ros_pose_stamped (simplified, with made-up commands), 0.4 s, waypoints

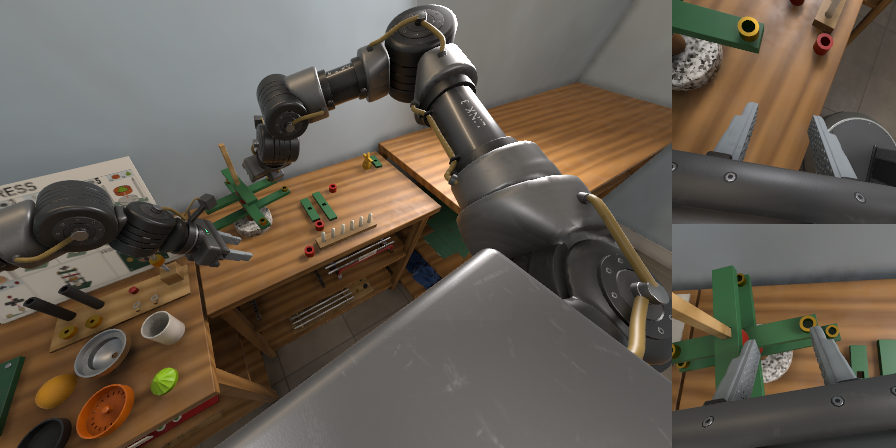R 666 -149 196, 67 9 -74, 13 -99 0, 52. L 512 -11 120, 7 -56 -82, -99 -13 0, 52. Camera 115 -41 590, 54 -35 -76, -54 -84 0
right_pose: {position: {x: 0.6659, y: -0.1486, z: 0.1965}, orientation: {x: -0.931, y: -0.062, z: -0.360, w: 0.023}}
right_gripper: {position: 0.0522}
left_pose: {position: {x: 0.5121, y: -0.0114, z: 0.1203}, orientation: {x: 0.718, y: -0.629, z: 0.223, w: 0.198}}
left_gripper: {position: 0.0520}

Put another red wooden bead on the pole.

right_pose: {position: {x: 0.6512, y: -0.2734, z: 0.1649}, orientation: {x: -0.943, y: -0.075, z: -0.322, w: 0.023}}
right_gripper: {position: 0.0513}
left_pose: {position: {x: 0.4835, y: -0.1327, z: 0.0797}, orientation: {x: 0.733, y: -0.616, z: 0.222, w: 0.185}}
